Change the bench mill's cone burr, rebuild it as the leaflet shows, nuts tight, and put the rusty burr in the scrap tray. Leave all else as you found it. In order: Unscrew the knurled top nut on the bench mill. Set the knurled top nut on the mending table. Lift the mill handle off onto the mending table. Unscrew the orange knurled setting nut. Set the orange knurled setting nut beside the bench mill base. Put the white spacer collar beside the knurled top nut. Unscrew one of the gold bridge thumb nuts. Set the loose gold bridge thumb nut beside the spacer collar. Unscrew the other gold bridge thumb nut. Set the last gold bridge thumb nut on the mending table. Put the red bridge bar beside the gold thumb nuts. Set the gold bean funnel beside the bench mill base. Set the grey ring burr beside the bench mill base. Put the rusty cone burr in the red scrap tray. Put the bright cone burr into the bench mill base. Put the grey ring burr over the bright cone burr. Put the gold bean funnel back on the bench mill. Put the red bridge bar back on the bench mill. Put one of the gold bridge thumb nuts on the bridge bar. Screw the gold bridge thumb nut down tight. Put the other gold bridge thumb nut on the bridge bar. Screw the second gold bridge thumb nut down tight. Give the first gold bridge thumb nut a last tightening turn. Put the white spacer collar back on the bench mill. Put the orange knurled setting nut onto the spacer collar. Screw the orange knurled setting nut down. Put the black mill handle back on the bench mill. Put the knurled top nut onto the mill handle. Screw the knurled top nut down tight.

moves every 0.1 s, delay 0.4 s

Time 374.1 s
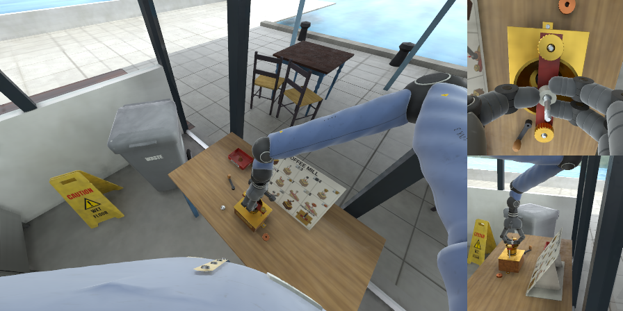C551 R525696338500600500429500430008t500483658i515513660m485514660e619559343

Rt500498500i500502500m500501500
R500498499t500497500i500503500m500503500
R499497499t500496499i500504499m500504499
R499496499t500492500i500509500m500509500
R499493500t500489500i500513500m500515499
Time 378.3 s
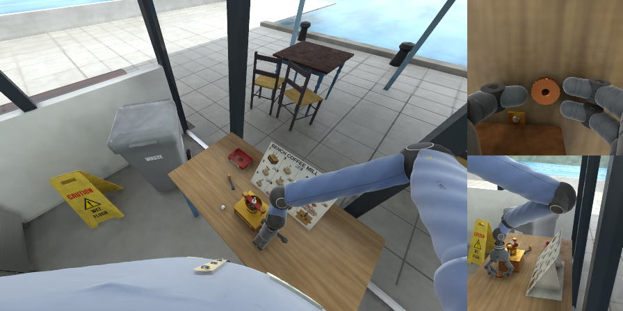C551 R540736308500600499429500430039t500468659i515529660m485529660e636599323

Rt500506500m500495500
Ri500496500
Rt500498501i500496501m500496501
Ri500496501m500496501
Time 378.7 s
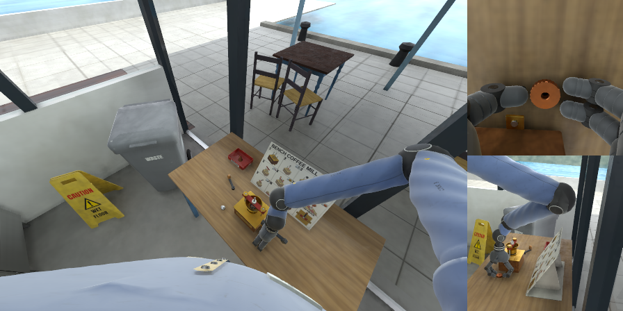C551 R541737308500600500429500430038t500469658i515529660m485529660e636600323

Ri500496500m500495500
Rt500498500i500495500m500495500
Ri500495500m500499500
Rt500501500i500501500
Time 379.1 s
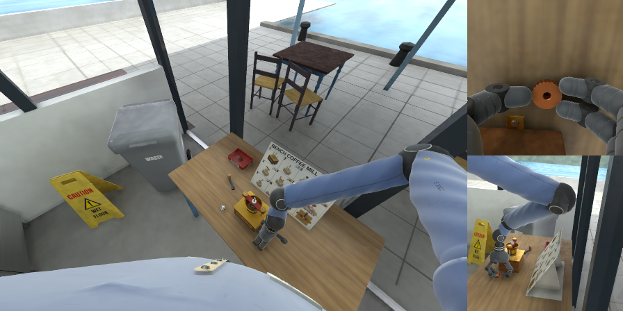C551 R540737308500600500429500430029t500473658i515524660m485524660e636600323

Rt500504500i500501500m500499500
Rt500506499i500499499m500497499
R499500500i500497499
Rm500496499
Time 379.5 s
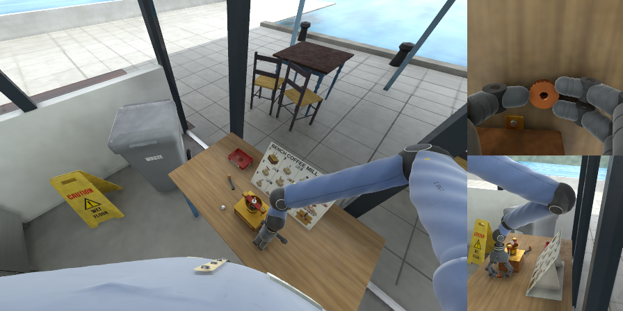C551 R540737308500600500429500430027t500471658i515520660m485520660e636600323

Rt500505499i500495499m500495499
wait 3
R499494500
R499486500
R499474500
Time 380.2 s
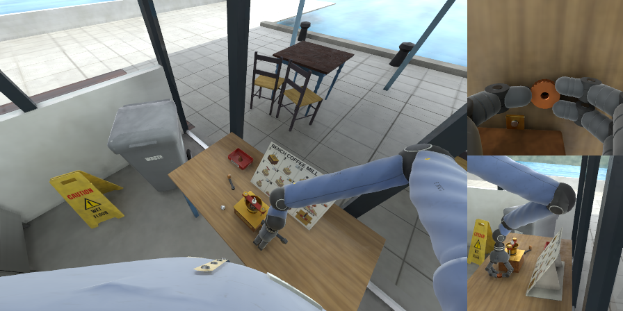C551 R540737308500600500429500430025t500473658i515521660m485520660e636600323

R498465499
R498455500500498500500e502467510
R497447501500493500500
R496439504500484499500
R495435506500475499500e497444516
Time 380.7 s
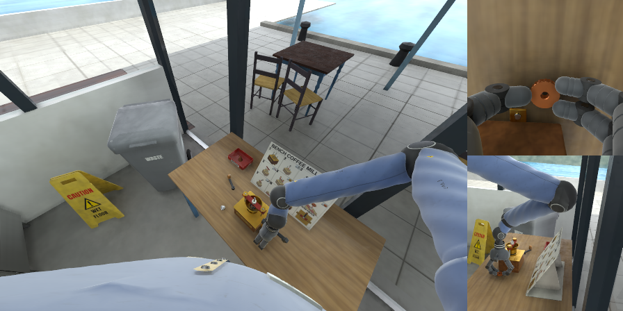C551 R540732308500600500429500430025t500473659i515521660m485520661e636597323

R494434509500467499500e495439515
R491436513499461499500e494439513
R488440519499455499500e492442510
R485446524500450499500e490446508
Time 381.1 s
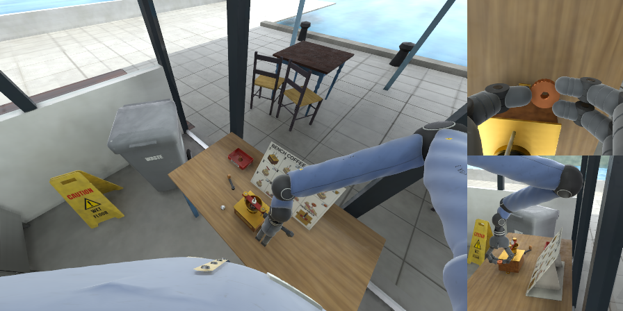C551 R540711309499600501437500423025t500473659i515521660m485520661e636581329

R485460526500450500500e490458505
R484473526500452500500
R484486526500453500500
R485494525500454500500
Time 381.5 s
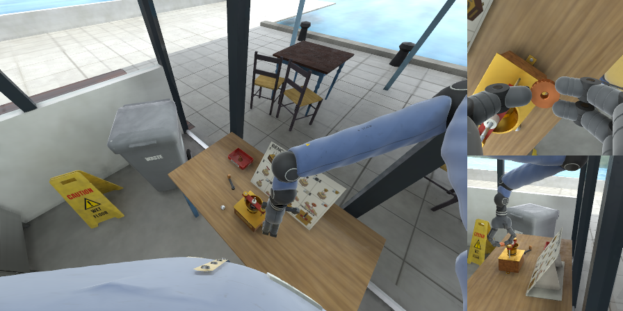C551 R537684314500600500486500401025t500473659i515521660m485520661e633556335

R486502523501455500500e489495506
R487507521501454500500e487497507
R488512519501458500500e491502506
R489516515501470500500
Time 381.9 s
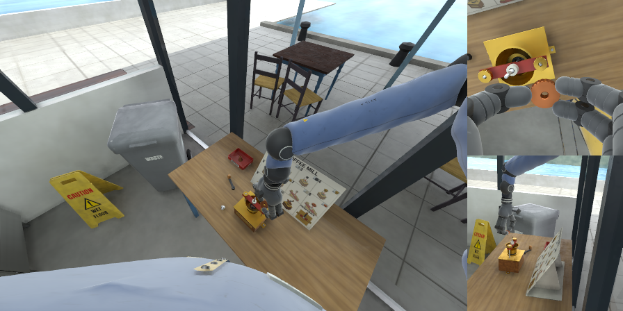C551 R531672325500600500554500416025t500473659i515521660m485520661e628542338

R493517511501482500500
R495515506
R497511502500498501500
R499505499
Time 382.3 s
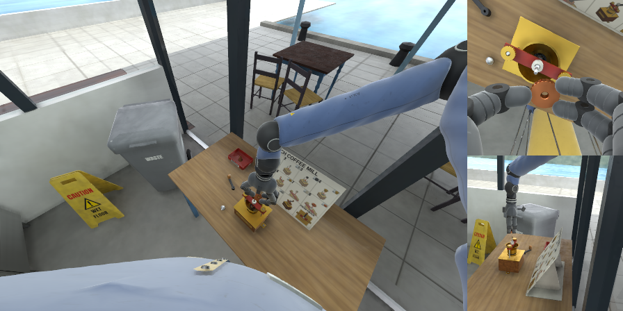C551 R526675334500600499594500466025t500473659i515521660m485520661e621541341

hold
R499499499
R498499500
hold
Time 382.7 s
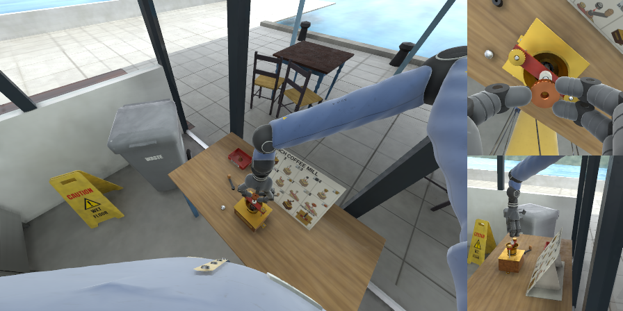C551 R524682338500600499598500482025t500473659i515521660m485520661e619546343

R499500499
R500501498
R500503498
R499504499
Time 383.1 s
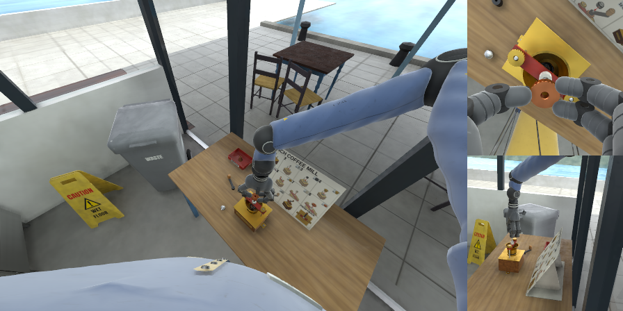C551 R525683338500600500598500481025t500473659i515521660m485520661e619547343

R498505499
R498504499
R499504499
R499504499
